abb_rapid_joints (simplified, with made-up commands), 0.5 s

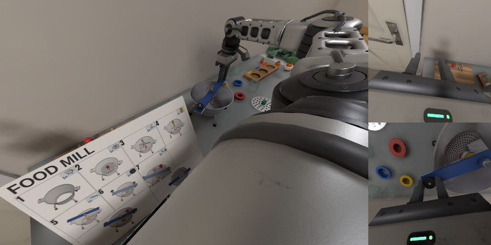R joints 68 85 -78 71 -89 80 164, 363 -608 143, 0 0 -100, -3 100 0, 28. L joints 96 81 -88 128 -121 52 47, 493 280 328, 80 -17 -58, -21 -98 1, 46. Torso joints 480. Base. Head -46 52. Camera 92 -54 525, 43 -44 -79, -72 -70 0
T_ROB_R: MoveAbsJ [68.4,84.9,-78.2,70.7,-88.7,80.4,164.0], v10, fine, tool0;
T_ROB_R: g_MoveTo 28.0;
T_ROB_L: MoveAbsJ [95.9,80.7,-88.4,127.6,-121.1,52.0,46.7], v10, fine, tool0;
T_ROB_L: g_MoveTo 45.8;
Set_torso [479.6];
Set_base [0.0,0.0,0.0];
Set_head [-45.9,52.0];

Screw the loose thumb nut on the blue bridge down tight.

T_ROB_R: MoveAbsJ [68.4,84.9,-78.0,70.8,-88.8,80.5,166.3], v10, fine, tool0;
T_ROB_R: g_MoveTo 38.0;
T_ROB_L: MoveAbsJ [95.9,80.7,-88.4,127.6,-121.0,52.1,46.7], v10, fine, tool0;
Set_head [-45.8,52.0];
